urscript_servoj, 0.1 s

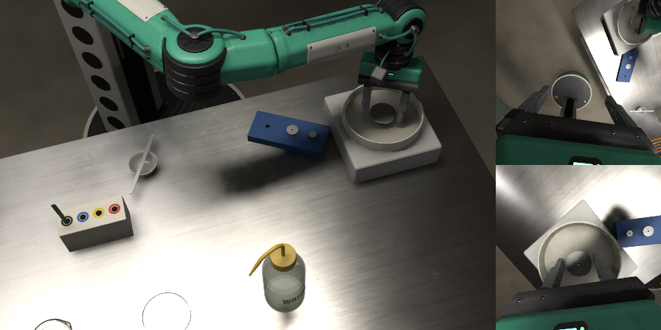R joints 90 25 -97 73 80 -93 -52, 719 -196 91, 5 -25 -97, -99 -17 0, 56. L joints 106 17 -81 99 -72 101 -96, 501 -9 317, 0 0 -100, 0 -100 0, 110. Torso joints 626. Camera 863 -990 1097, -28 48 -83, 91 42 -6
servoj([1.5744, 0.4363, -1.6867, 1.2672, 1.3990, -1.6157, -0.9034]) # right
rq_move(124) # right
servoj([1.8556, 0.2989, -1.4050, 1.7200, -1.2616, 1.7707, -1.6675]) # left
rq_move(0) # left
set_torso([0.626])

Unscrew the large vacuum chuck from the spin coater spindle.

servoj([1.5497, 0.3899, -1.6436, 1.1433, 1.4632, -1.7144, -0.4745]) # right
servoj([1.8572, 0.2984, -1.4037, 1.7187, -1.2599, 1.7720, -1.6676]) # left
set_torso([0.625])
